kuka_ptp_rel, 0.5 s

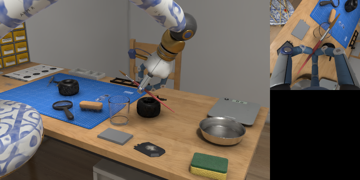R joints 13 53 32 78 6 68 -44, 540 170 171, -30 45 -84, 64 75 17, 5, tips 0 -16 133, 7 4 132, -7 4 132. Torso joints 538. Camera 304 -654 483, 23 91 -35, 97 -24 0

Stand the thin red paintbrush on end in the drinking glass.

PTP_REL {A1 4.71, A2 3.35, A3 11.33, A4 11.69, A5 13.50, A6 -1.99, A7 -6.42}
GRIP(0.0)
